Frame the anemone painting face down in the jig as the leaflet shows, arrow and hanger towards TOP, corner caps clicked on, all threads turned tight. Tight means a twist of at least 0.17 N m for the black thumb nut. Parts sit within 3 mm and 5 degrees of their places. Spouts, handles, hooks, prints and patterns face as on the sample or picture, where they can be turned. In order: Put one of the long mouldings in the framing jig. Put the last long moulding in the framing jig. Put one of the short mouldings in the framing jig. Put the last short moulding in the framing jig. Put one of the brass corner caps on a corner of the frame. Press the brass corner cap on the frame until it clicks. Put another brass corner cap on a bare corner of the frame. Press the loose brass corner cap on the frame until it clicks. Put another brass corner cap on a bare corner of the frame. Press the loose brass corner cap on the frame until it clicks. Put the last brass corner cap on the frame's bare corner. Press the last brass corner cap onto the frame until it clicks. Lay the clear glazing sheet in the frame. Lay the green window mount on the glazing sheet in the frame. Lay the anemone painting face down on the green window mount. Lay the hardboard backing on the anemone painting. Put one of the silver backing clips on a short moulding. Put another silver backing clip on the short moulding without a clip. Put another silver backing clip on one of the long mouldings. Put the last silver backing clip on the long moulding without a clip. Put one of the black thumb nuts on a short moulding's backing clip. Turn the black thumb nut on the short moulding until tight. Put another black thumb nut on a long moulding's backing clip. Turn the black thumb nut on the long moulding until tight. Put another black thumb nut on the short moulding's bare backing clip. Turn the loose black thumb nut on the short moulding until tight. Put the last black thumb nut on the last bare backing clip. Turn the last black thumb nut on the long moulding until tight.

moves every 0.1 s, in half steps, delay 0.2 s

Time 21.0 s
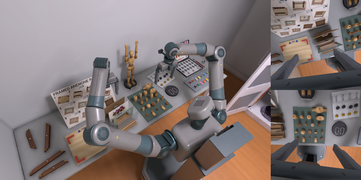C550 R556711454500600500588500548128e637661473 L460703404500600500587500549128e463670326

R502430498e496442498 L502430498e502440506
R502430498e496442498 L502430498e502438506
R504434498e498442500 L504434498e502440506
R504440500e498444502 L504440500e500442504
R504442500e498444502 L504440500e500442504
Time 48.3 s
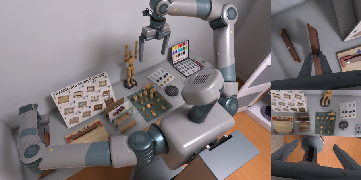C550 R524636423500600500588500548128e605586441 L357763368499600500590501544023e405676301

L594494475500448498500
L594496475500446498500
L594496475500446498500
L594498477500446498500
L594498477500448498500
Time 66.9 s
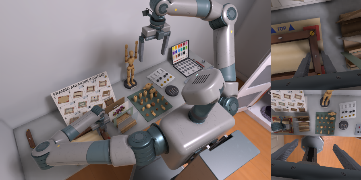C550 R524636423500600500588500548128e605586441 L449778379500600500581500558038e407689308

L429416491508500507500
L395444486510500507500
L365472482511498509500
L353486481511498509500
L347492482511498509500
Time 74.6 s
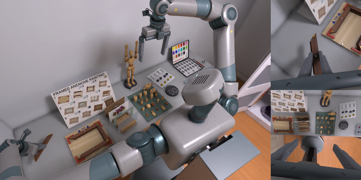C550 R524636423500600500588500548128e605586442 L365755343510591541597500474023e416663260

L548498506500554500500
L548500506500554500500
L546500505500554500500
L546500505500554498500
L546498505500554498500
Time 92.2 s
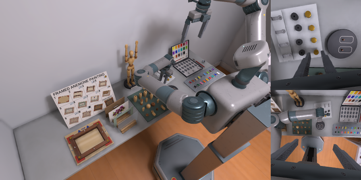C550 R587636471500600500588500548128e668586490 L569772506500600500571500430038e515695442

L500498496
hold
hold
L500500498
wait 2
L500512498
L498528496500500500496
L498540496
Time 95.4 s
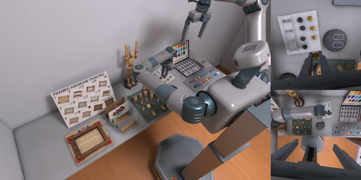C550 R587636471500600499588500548128e668586490 L568750504500600500571500430021e511685442

L419414404
L408440393
L402468386
L399486382
L397496380
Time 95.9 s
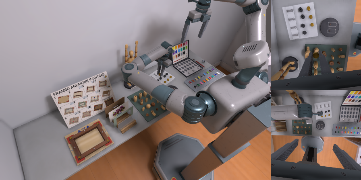C550 R587636471500600499588500548128e668586490 L554732488500600501571501430021e496674430

L397500378
L399500378
L399500380
L399498380e441492349
L399498380e450490344
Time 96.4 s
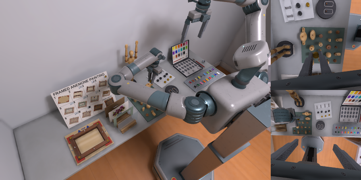C550 R587636471500600499588500548128e668586490 L534731465500600501571500430021e478674405

L399498380e458484338
L401500380
L401500382
L401498382
L401498382
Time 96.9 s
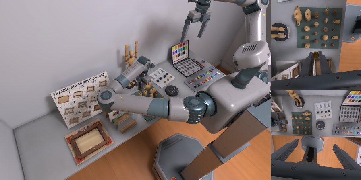C550 R587636471500600500588500548128e668586490 L513731442500600500571500430021e469672373

L399496382
L399498380
L399498380
L399498382
L399498382
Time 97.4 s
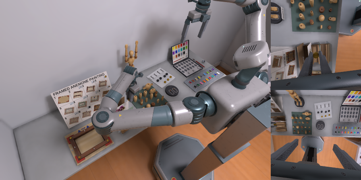C550 R587636471500600500588500548128e668586490 L494731419501600500571500430021e469669340

L401498382
L401498380
L401496380
L399496380
L399496382e549482413
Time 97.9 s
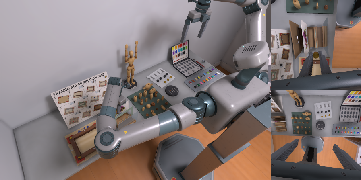C550 R587636471500600500588500548128e668586490 L474732396501600500571500430021e477663313

L399498382
L399500382
L401506382
L403518382
L404534387e524496468
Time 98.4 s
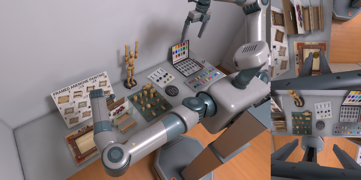C550 R587636471500600500588500548128e668586490 L454732373501600500571500430021e487659296

L410554393
L415574399
L423592408
L428604414
L432608419
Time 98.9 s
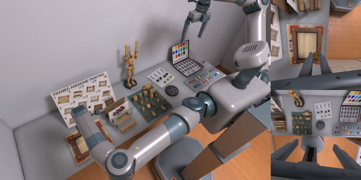C550 R587636471500600500588500548128e668586490 L436741352501600500571500430021e492658290

L435606425
L447592436
L458570451
L474544468
hold
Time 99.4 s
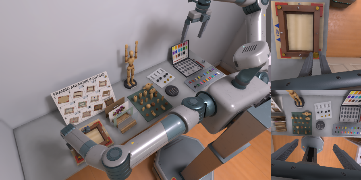C550 R587636471500600500588500548128e668586490 L423761337501600500571500430021e489659294

hold
hold
hold
hold
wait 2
L504496502
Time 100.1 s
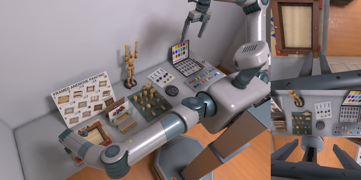C550 R587636471500600500588500548128e668586490 L420766334500600500571500430021e487661296

L506496504
hold
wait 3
L498506496
L492514493
L490520493
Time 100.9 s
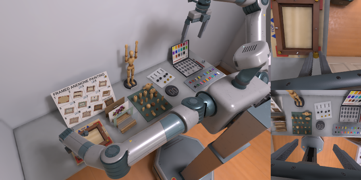C550 R587636471500600500588500548128e668586490 L420766334500600500571500430021e487661296

L490524493
L494528496
L498532498
L500532498
L502528498
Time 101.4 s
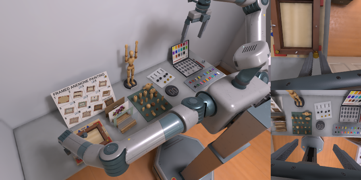C550 R587636471500600500588500548128e668586490 L419770333500600500571500430021e485662298

L502520498
L502516500
hold
hold
hold
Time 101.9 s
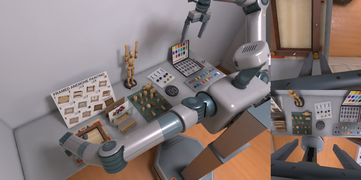C550 R587636471500600500588500548128e668586490 L418775333500600500571500430021e484663301

hold
L504492500500500500510
L504480500500500500508
L504472500
L502468498
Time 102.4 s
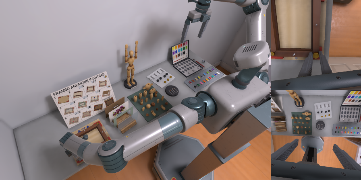C550 R587636471500600500588500548128e668586490 L418776333500600500571500430031e484663301

L502476498
L502486498500500500471
L502504500
L502518500
L502526500
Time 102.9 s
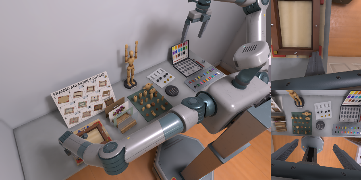C550 R587636471500600500588500548128e668586490 L418772333500600500571500430000e485662299

L504528498
L504530498
hold
hold
hold
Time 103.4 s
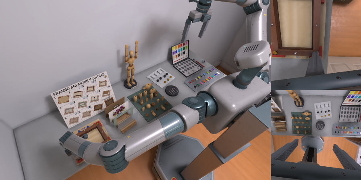C550 R588636471500600500588500548128e668586490 L418773333499600500572501430000e484663300

L504506498
L504480500500500498510e507500486
L512446507500498498506e518494471
L519412517500496500506
L539384537500490500500
L556376554500486500513
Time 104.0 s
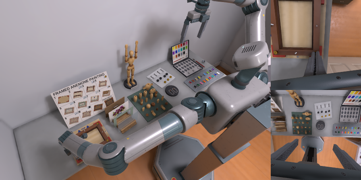C550 R586636471501600500588500548128e667587490 L418770334501600500572500430002e485663299

L565380569500482500500
L569382573500482500508
L570386577500480500500
L574388578500480500506e509496489
L580398586500480500500e500502500
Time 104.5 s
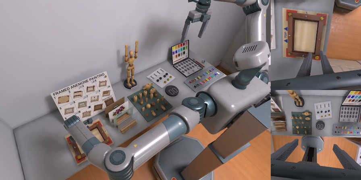C550 R587636471500600500588500548128e668586490 L429747345500600500578500438028e491658291

L587410593500478498500e489506513
L593432601500478498500e480506525
L598452606500478498500e473508534
L602472610500480498500e467510544
L606486612500480498503e462514551
